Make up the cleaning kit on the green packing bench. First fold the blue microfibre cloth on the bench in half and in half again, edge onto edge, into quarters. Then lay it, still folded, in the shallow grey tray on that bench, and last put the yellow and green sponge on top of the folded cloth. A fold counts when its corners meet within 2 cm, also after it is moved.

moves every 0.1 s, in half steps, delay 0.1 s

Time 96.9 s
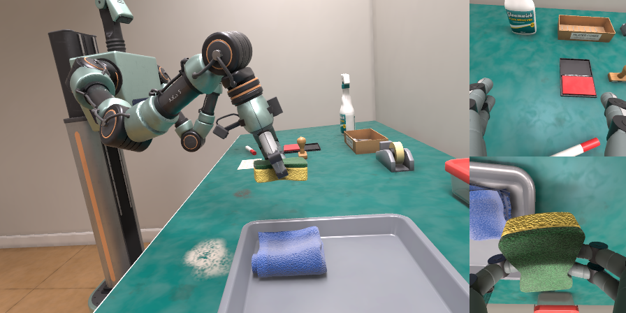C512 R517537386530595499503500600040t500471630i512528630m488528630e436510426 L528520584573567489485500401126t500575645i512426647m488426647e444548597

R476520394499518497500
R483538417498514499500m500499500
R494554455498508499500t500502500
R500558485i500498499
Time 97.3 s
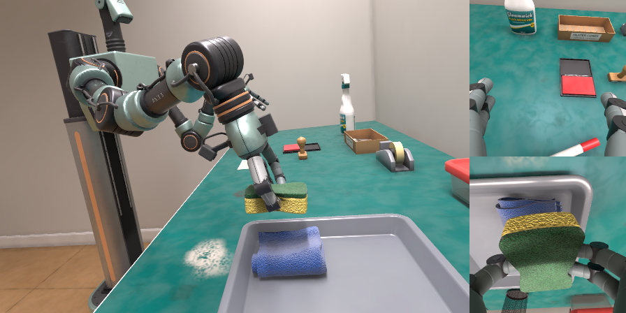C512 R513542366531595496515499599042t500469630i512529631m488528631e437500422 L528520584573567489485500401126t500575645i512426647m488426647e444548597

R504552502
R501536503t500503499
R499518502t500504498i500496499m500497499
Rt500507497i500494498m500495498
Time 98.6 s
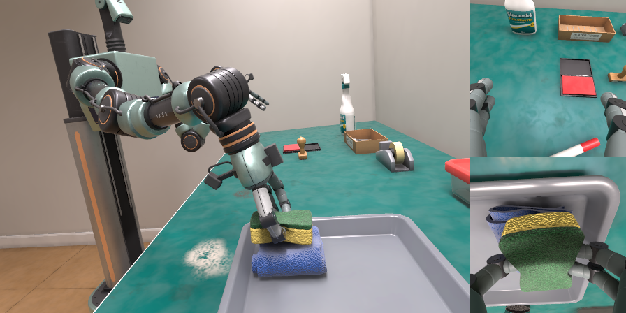C512 R514552365531595495515500599042t500469630i512528631m488528631e438501423 L528520584573567489485500401126t500575645i512426647m488426647e444548597

Rt500503499
R497500503m500499499
R497504503
R497508503m500498499
R498508504t500505499i500496499m500496500
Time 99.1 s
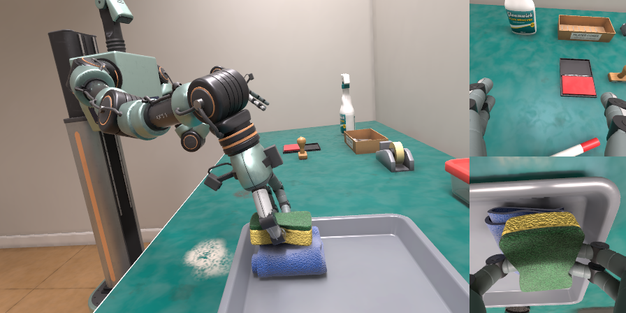C512 R513553365531595495515500599043t500469630i512529631m488529631e438502423 L528520584573567489485500401126t500575645i512426647m488426647e444548597

R498506504t500506498i500495498m500495499
hold
Ri500495499
Rt500504499i500496499m500497499
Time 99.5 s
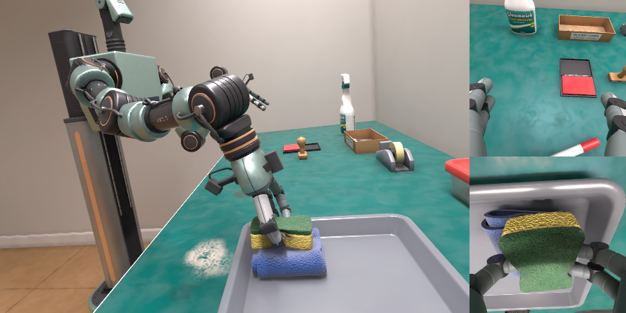C512 R513555365531595495515500599041t500470630i512528630m488528631e438502424 L528520584573567489485500401126t500575645i512426647m488426647e444548597

hold
Rt500503501i500498501m500499501
Rt500497509i500505508m500506508
Rt500487514i500510512m500512513
Rt500485512i500511511m500514512
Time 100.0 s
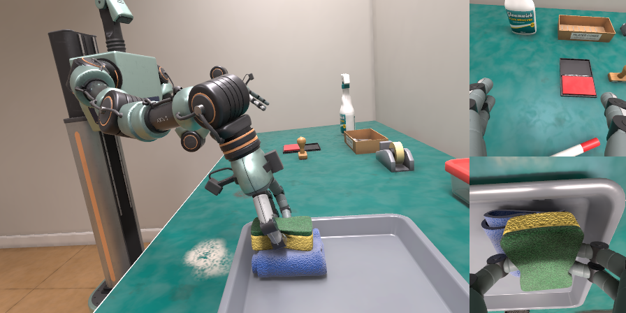C512 R513555365531595495515500599046t500468633i512531634m488530634e438502424 L528520584573567489485500401126t500575645i512426647m488426647e444548597

Rt500488506i500510508m500511508
Rt500494502i500508505
Rt500499500i500504502
hold
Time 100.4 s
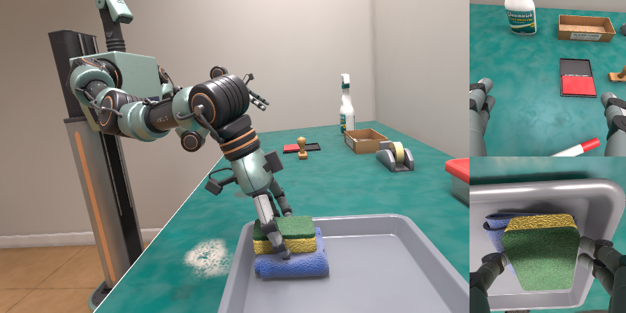C512 R513555365531595495515500599076t500452646i512545646m488546646e438502424 L528520584573567489485500401126t500575645i512426647m488426647e444548597

Rt500501500
hold
hold
R497494501
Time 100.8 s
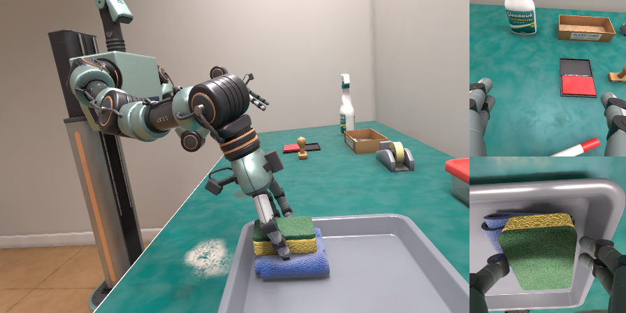C512 R513555365531595495515500599076t500453646i512546647m488546647e438502424 L528520584573567489485500401126t500575645i512426647m488426647e444548597

R497492501
R499488502
R498486504
R498486504
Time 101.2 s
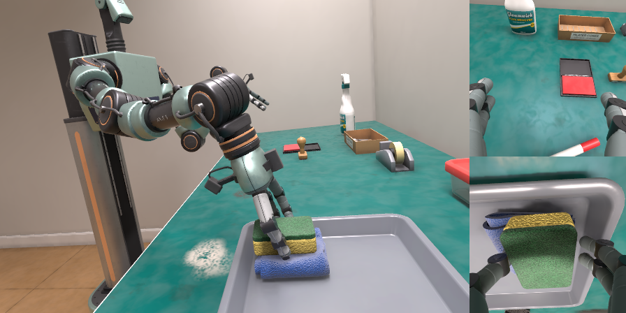C512 R513554365531595495515500599076t500453646i512546647m488546647e438502424 L528520584573567489485500401126t500575645i512426647m488426647e444548597

R497488503
R497488501
R497486501
R498486504
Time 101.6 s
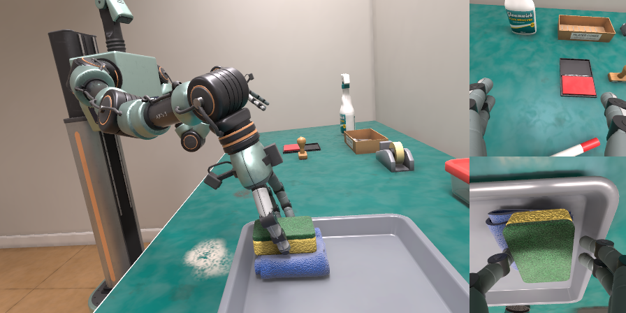C512 R513552365531595495515500599076t500453646i512546647m488546647e438501423 L528520584573567489485500401126t500575645i512426647m488426647e444548597

R498488504
R497488503
R497480503
R495468502
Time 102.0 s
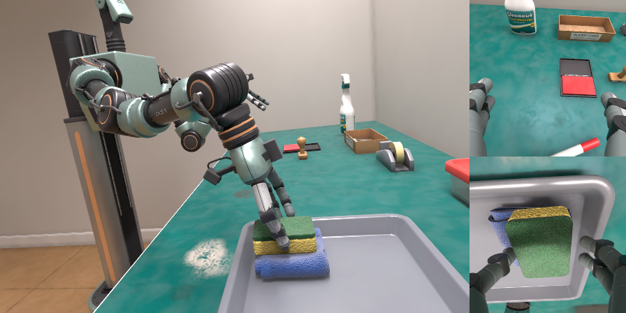C512 R513550365531595495515500599076t500453646i512546647m488546647e438501423 L528520584573567489485500401126t500575645i512426647m488426647e444548597

R492450503
R488430503
R484412506
R480400506
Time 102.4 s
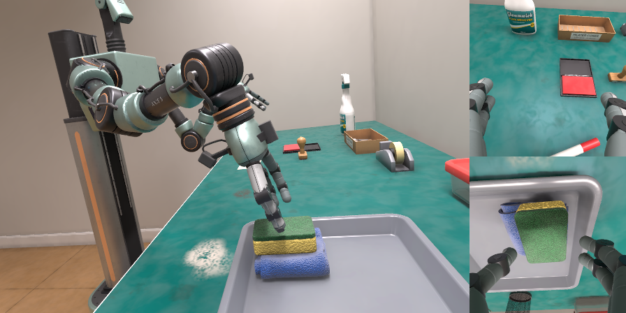C512 R512541365531595495515500599076t500453646i512546647m488546647e437500422 L528520584573567489485500401126t500575645i512426647m488426647e444548597

R478398505
R478406505
R480422504
R485438504
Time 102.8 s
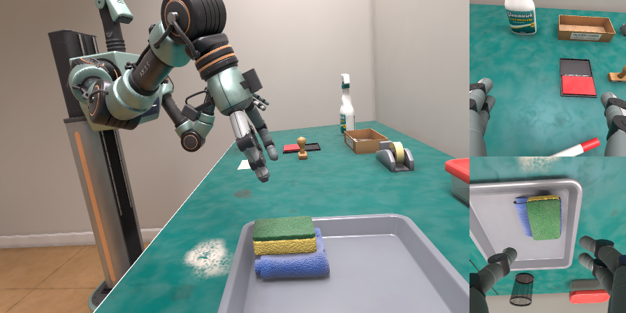C512 R508522366531595495515500599076t500453646i512546647m488546647e435495419 L528520584573567489485500401126t500575645i512426647m488426647e444548597

R489460504
R494480504
hold
hold
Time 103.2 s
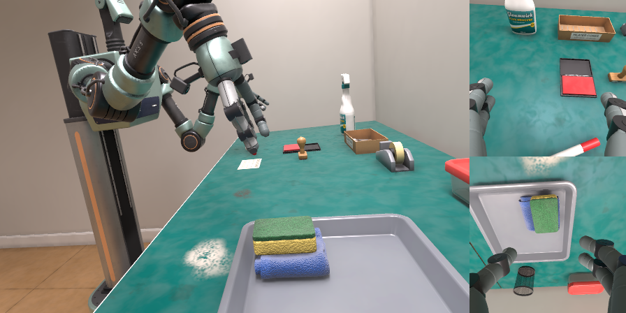C512 R506513366531595495515500599076t500453646i512546647m488546647e436492419 L528520584573567489485500401126t500575645i512426647m488426647e444548597

hold
hold
hold
hold
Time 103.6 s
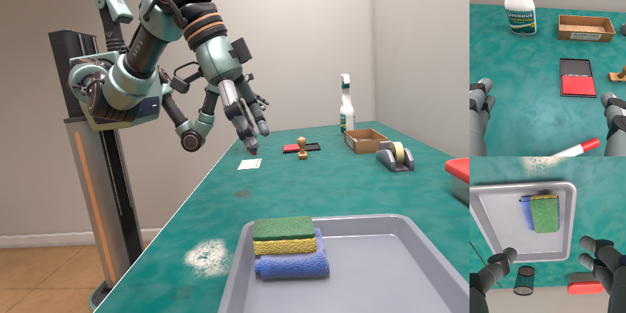C512 R506513366531595495515500599076t500453646i512546647m488546647e436492419 L528520584573567489485500401126t500575645i512426647m488426647e444548597

hold
hold
hold
hold
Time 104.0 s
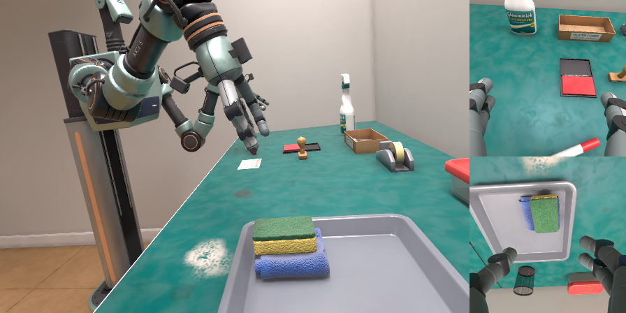C512 R506513366531595495515500599076t500453646i512546647m488546647e436492419 L528520584573567489485500401126t500575645i512426647m488426647e444548597

done
